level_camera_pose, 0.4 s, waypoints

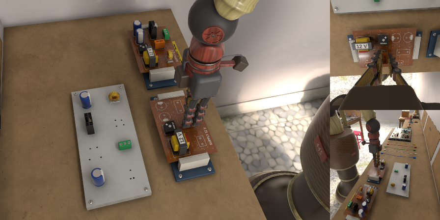R 98 600 431, -1 100 1, -26 -1 97, 13. Camera 676, 5 80 60, 100 -7 0
R525650358499600501474499597013

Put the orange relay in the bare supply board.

R525652358499600501474499597009
